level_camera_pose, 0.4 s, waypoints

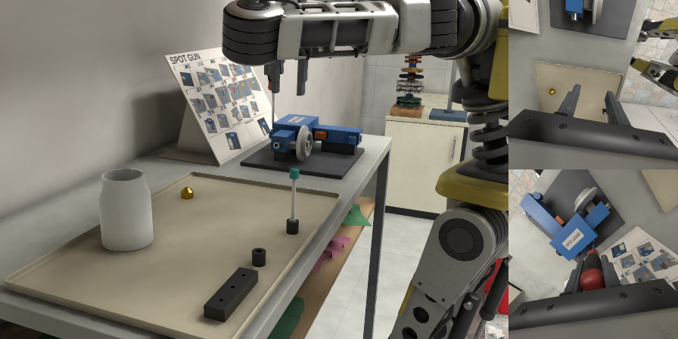R 51 164 1316, 2 100 -1, -79 1 -61, 29. L 71 167 1048, 0 100 0, 89 0 -47, 46. Base. Camera 391, 0 31 95, 100 -1 0
R513541579502600499421501439029 L518542512500600500589500453046 B500500500

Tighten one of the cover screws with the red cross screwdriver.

R513543579501600498401501488019
